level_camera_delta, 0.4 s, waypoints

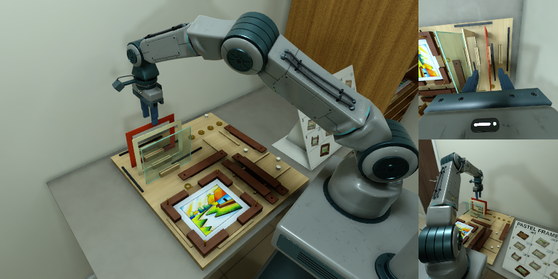R -176 527 752, 0 100 1, -66 0 75, 44. Base. Camera 731, 3 63 77, 100 -4 0

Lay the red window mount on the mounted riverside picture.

R500525502499500501500
